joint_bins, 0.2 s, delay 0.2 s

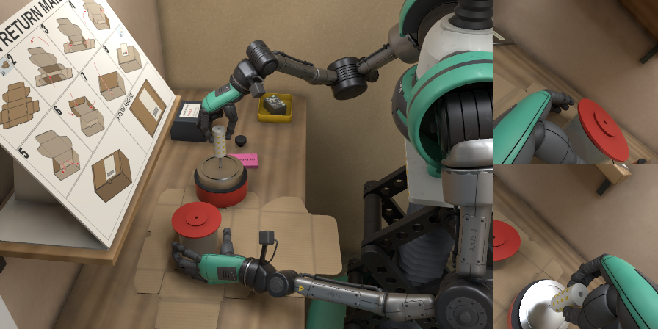R joints 41 17 -41 106 21 -89 31, 507 -18 179, 0 1 -100, 96 29 0, 23, tips 14 26 125, 24 64 125, 6 64 125, -10 43 56, -22 42 51. L joints -13 30 -10 97 -16 7 123, 488 209 55, 57 -80 -21, -82 -58 -1, 96, tips 15 12 123, 21 -109 123, 4 -108 124, -13 -110 120, -28 -106 101. Torso joints 318. Base. Camera 238 883 839, 17 -76 -62, -98 -22 0

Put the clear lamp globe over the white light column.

124 129 126 125 125 135 128 23 128 128 128 128 128 128 128 128 128 128 128 128 128 128 128 132 125 125 126 128 126 126 239 128 123 128 128 129 129 128 131 128 128 130 128 128 130 129 128 128 128 128
